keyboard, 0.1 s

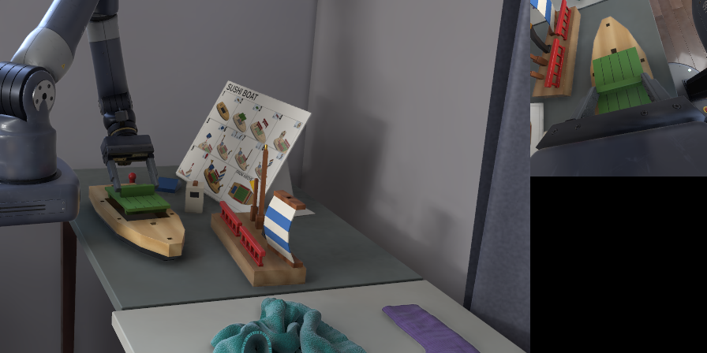R -250 586 1868, 34 68 -65, -89 0 -46, 79. Base. Camera 689, 2 28 96, 100 -8 0

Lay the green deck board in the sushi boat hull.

> f2 w1 x10
